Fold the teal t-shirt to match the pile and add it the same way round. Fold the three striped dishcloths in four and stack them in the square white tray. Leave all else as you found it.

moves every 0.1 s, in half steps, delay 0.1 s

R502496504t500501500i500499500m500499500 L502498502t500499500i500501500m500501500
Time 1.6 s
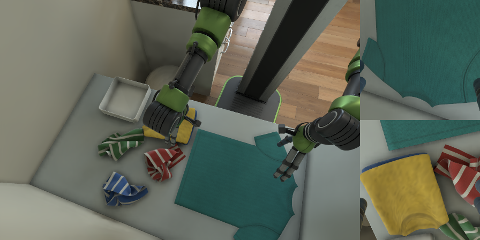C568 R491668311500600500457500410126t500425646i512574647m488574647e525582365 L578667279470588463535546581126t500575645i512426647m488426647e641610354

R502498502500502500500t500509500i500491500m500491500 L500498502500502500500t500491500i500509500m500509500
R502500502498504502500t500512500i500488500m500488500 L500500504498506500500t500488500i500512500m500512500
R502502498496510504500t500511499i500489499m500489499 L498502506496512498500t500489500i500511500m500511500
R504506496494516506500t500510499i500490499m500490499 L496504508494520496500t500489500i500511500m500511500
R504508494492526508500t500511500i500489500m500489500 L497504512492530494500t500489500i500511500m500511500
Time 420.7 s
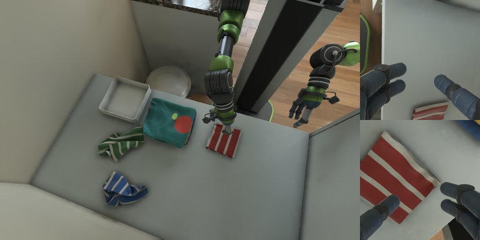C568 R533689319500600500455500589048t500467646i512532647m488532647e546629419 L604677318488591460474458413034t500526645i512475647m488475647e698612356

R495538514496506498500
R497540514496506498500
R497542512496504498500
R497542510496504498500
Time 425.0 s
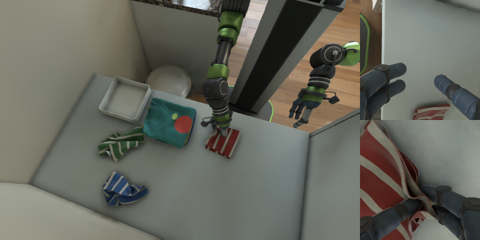C568 R533705318504599490460511591000t500494640i512507643m488508643e547629420 L604677318488591460474458413034t500526645i512475647m488475647e698612356

R502504496492500496500t500517491i500485493
R502504496490500497500i500484492m500484492
Rt500518490
R502504498
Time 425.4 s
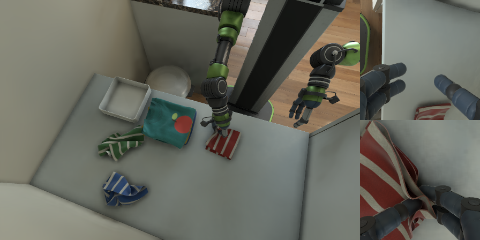C568 R534705317506599486460515590000t500494640i512507644m488507644e547629420 L604677318488591460474458413034t500526645i512475647m488475647e698612356

hold
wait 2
R500494500502500500500
R502484498506500502500
R502472494508500504500
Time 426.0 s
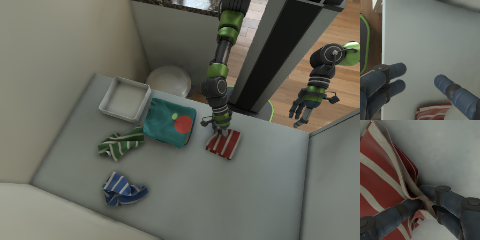C568 R534705317506599484460517590000t500494640i512507644m488507644e547629421 L604677318488591460474458413034t500526645i512475647m488475647e698612356

R502460492510500505500
R502454492512500505500
R502450494514500505500
R502450494514500505500
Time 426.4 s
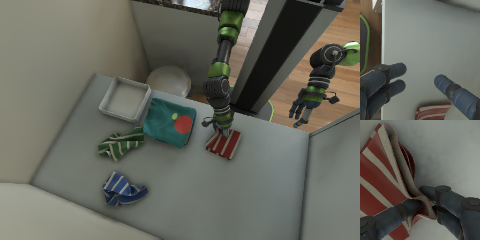C568 R534700316504599489460511591000t500495640i512507644m488507644e546629420 L604677318488591460474458413034t500526645i512475647m488475647e698612356

R502450494514500505500
R500456492512500505500
R500462494510500505500m500483492
hold
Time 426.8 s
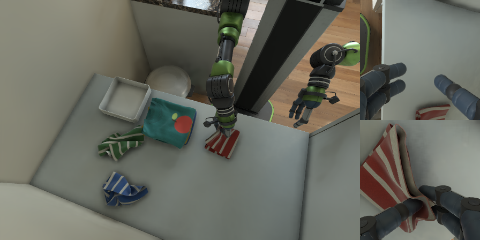C568 R534693315501600497460503591000t500495640i512507644m488507644e545630417 L604677318488591460474458413034t500526645i512475647m488475647e698612356

R500486500
hold
hold
hold
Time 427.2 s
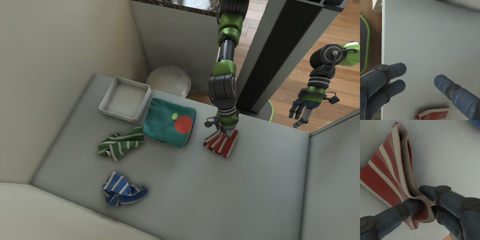C568 R534690315500600500460500591000t500495640i512507644m488507644e544630415 L604677318488591460474458413034t500526645i512475647m488475647e698612356

hold
R500496500
R500490500
R500480500
R500470500
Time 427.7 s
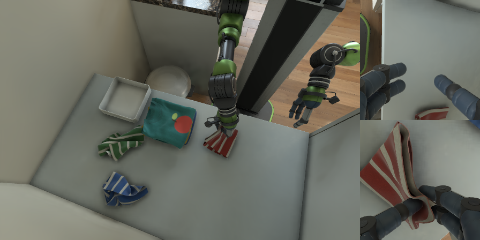C568 R534689314499600500460500591000t500495640i512507644m488507644e544630415 L604677318488591460474458413034t500526645i512475647m488475647e698612356

R500460500
R498448500
R498438498
R498430498
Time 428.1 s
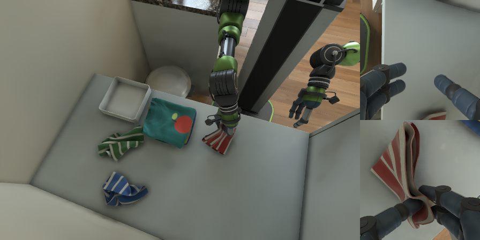C568 R534683314499600500460500591000t500495640i512507644m488507644e544630415 L604677318488591460474458413034t500526645i512475647m488475647e698612356

R498426498
R496424500i500483492
R492426502
R488428505
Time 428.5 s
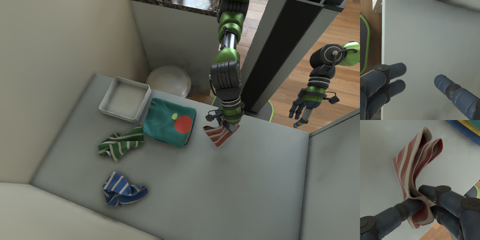C568 R534672314499600499460500591000t500495640i512506644m488507644e544630414 L604677318488591460474458413034t500526645i512475647m488475647e698612356

R475430509500500502500
R461432514498500504500t500518490
R445434521
R433440526498500504500
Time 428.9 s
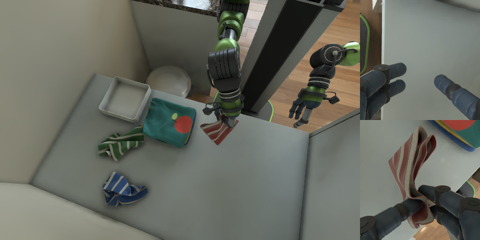C568 R530661315498600499460500591000t500495640i512506644m488507644e544630412 L604677318488591460474458413034t500526645i512475647m488475647e698612356

R426448528498500504500
R420458529498500506500
R422470529498500506500
R423482526498500506500m500483491
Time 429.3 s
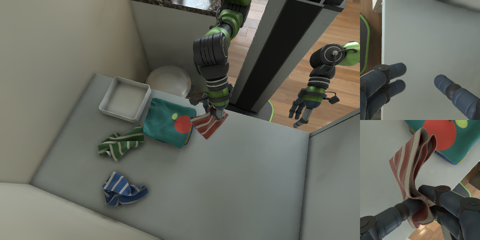C568 R519653319496600497460501591000t500495640i512506644m488507644e545630410 L604677318488591460474458413034t500526645i512475647m488475647e698612356

R425492526498500506500
R425496526498500506500
R424498528498498506500
R424498530498498506500
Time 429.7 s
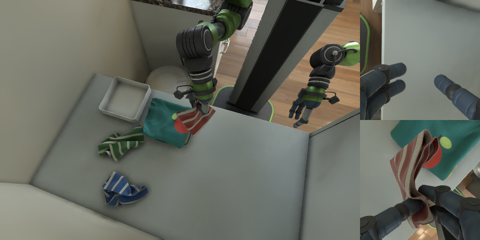C568 R507652323493600496460501591000t500495640i512506644m488507644e545630408 L604677318488591460474458413034t500526645i512475647m488475647e698612356

R422500531498498506500
R422500531498498506500
R420500531498498508500
R420498531
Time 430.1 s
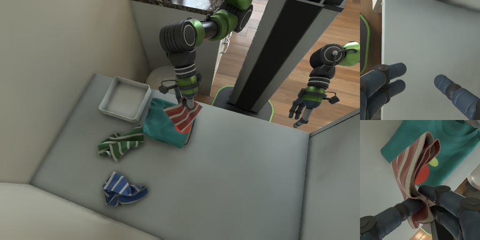C568 R495652327491599495458501591000t500495640i512506644m488507644e544630406 L604677318488591460474458413034t500526645i512475647m488475647e698612356

R420498533498500506500
R420500533496500506500
R418498533496500506500
R418500533496498508500
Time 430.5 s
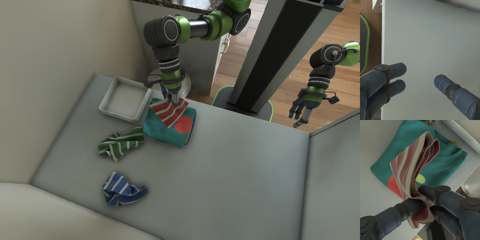C568 R482651332488599494458501591000t500495640i512506644m488507644e542631403 L604677318488591460474458413034t500526645i512475647m488475647e698612356

R418498535
R420498535498498506500
R420498535498498506500
R420498533498498506500
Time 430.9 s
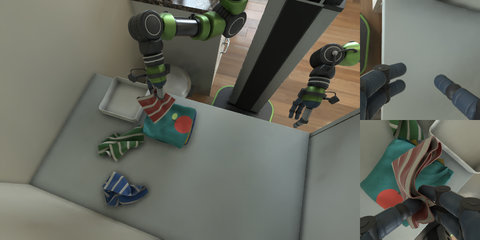C568 R469651337485598492457501590000t500495640i512506644m488507644e538630400 L604677318488591460474458413034t500526645i512475647m488475647e698612356

R422500533498500506500
R422500533498500506500
R424502534498500506500
R422502535498498506500
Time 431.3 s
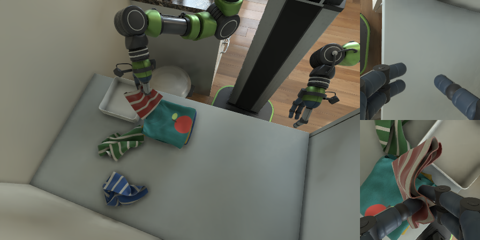C568 R457652341482598491457500590000t500495640i512506644m488507644e532630398 L604677318488591460474458413034t500526645i512475647m488475647e698612356

R424506534498498506500
R424508534498498506500
R426512536498500506500
R426512536498500504500
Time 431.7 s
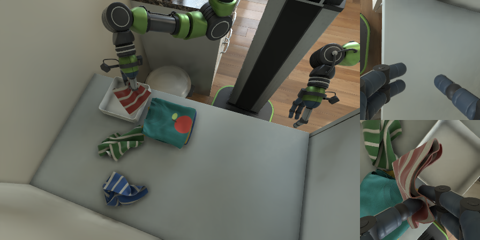C568 R445653346479597490456500590000t500495640i512506644m488507644e525629397 L604677318488591460474458413034t500526645i512475647m488475647e698612356

R428514536498500504500
R432514536498498504500
R438514532498498504500
R446512529498500504500
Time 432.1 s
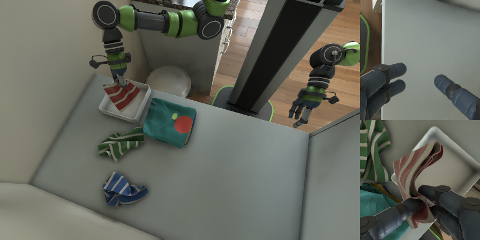C568 R434655352477597489455500589000t500495640i512506644m488507644e518627396 L604677318488591460474458413034t500526645i512475647m488475647e698612356

R455508523498500504500
R465508520
R475504515
R485502511
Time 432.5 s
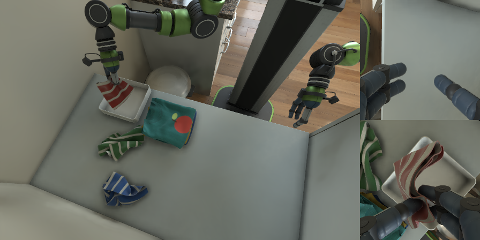C568 R426657355476596488455500589000t500495640i512506644m488507644e513626397 L604677318488591460474458413034t500526645i512475647m488475647e698612356

R492500506500500502500
hold
hold
hold
hold
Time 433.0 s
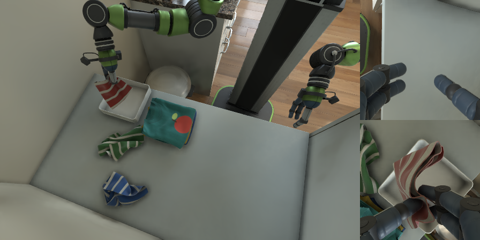C568 R425657356475596488455500589000t500495640i512506644m488507644e512625397 L604677318488591460474458413034t500526645i512475647m488475647e698612356

hold
hold
R504498502
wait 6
R502504504500500498500
R502510508502500496500
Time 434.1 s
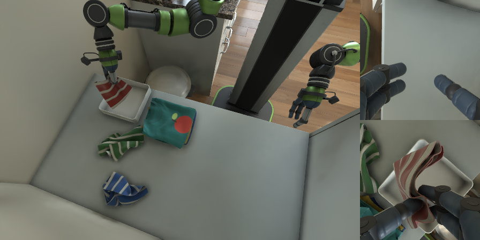C568 R425657356475596488455500589000t500495640i512506644m488507644e512626397 L604677318488591460474458413034t500526645i512475647m488475647e698612356

R503522514504500492500
R501532518505500488500
R501540518507500484500
R501544518509500483500
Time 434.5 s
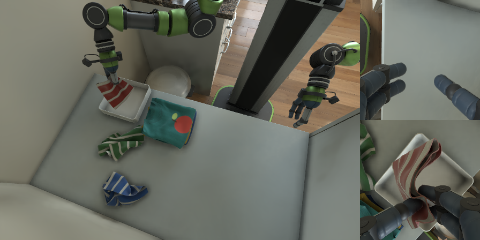C568 R425661358480597490455500589000t500495640i512506644m488507644e511625397 L604677318488591460474458413034t500526645i512475647m488475647e698612356

R501546516509500483500
R501548512509500483500
R499548510507500486500
R498548506507500488500
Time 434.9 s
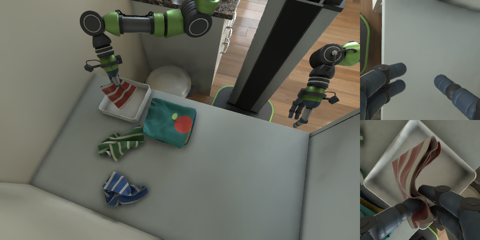C568 R425668360489599494455500589000t500495640i512506644m488507644e508624396 L603677318488591460474458413034t500526645i512475647m488475647e698612356

R500548504505500490500
R500548504505500490500
R500548504505500490500
R500548504505500490500
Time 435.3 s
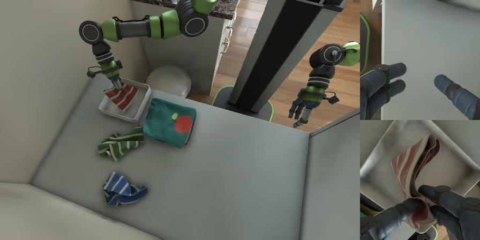C568 R425676361495600497455500589000t500495640i512506644m488507644e505623396 L603677318488591460474458413034t500526645i512475647m488475647e698612356

R500540502
R500530502502500494500
R502518500
hold
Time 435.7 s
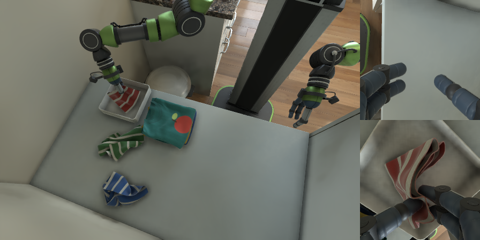C568 R425683361499600500455500589000t500495640i512506644m488507644e502621395 L603677318488591460474458413034t500526645i512475647m488475647e698612356

hold
hold
R502498502
hold
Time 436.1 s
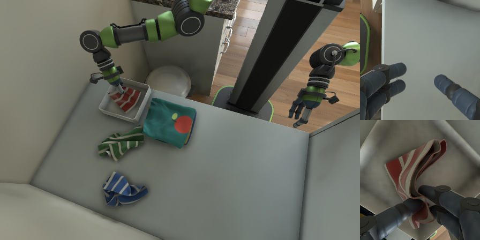C568 R425683361500600499455500589000t500495640i512506644m488507644e501621395 L603677318488591460474458413034t500526645i512475647m488475647e698612356

R500500502
R498506504502496502500
R494514506502492502500
R490522509504486502500
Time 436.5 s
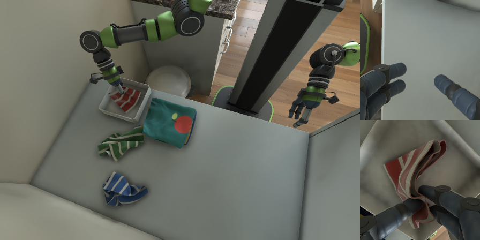C568 R425684361500600500454500589000t500495640i512506644m488507644e501621395 L603677318488591460474458413034t500526645i512475647m488475647e698612356

R487530513504482502500
R487534513506480504500
R487538515506480504500
R489536513506480506500
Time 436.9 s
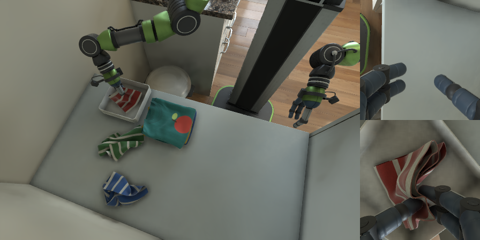C568 R422689363498600502447497584000t500495640i512506644m488507644e498619394 L603677318488591460474458413034t500526645i512475647m488475647e698612356

R491536513506482506500
R493532510506484506500
R494528508506486506500
R498518506
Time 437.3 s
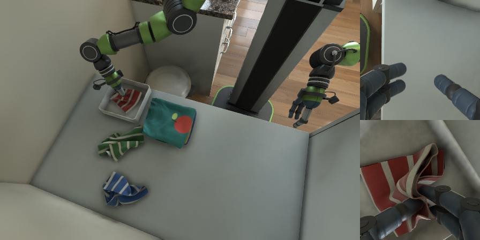C568 R420695364495600505439493579000t500495640i512507644m488507644e495617393 L603677318488591460474458413034t500526645i512475647m488475647e698612356

R500508504502494502500
hold
hold
hold
hold
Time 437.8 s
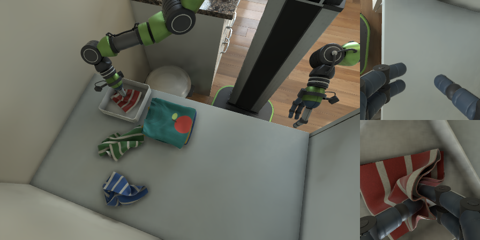C568 R420696365494600507436491577000t500495640i512507644m488507644e493616393 L603677318488591460474458413034t500526645i512475647m488475647e698612356

hold
R504492500
R504486498498500498500
R508474496498498498500
R510464491496496496500
R511456489
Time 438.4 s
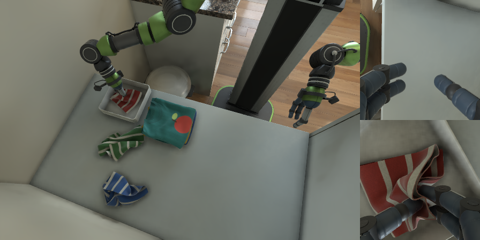C568 R420694364495600506436492576000t500495640i512507644m488507644e494617393 L603677318488591460474458413034t500526645i512475647m488475647e698612356

R513454487496496496500
R513454485496496496500
R515454483496494496500
R515452483496490496500
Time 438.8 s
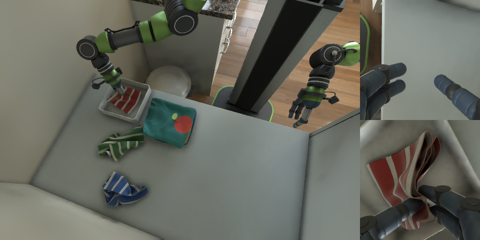C568 R422688362497600504434495575000t500495640i512507644m488507644e496618393 L603677318488591460474458413034t500526645i512475647m488475647e698612356

R515452481496484496500
R515456479496482494500
R515464477496478494500
R515476475496478496500
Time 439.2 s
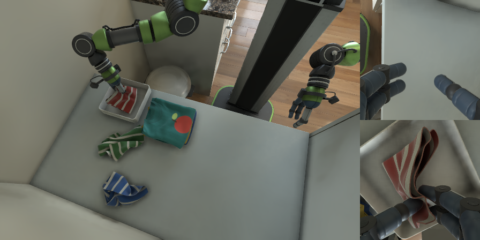C568 R424681359498600501428498570000t500495640i512507644m488507644e496618392 L603677318488591460474458413034t500526645i512475647m488475647e698612356

R515488475498478498500
R513496477498482498500
R511500481500486500500
hold
